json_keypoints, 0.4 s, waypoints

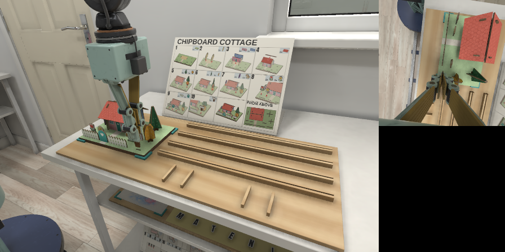R 316 -562 76, 0 1 -100, 100 0 0, 2. Base. Camera -94 -961 382, 77 43 -47, 46 -89 -6
{"arm": {"points": [315.8, -562.8, 195.8, 304.8, -562.1, 75.8, 326.9, -562.1, 75.9]}, "base": [0.0, 0.0, 0.000]}

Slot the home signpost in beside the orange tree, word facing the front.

{"arm": {"points": [316.1, -562.4, 190.0, 306.2, -562.1, 70.0, 326.3, -562.1, 70.0]}, "base": [0.1, 0.1, 0.000]}
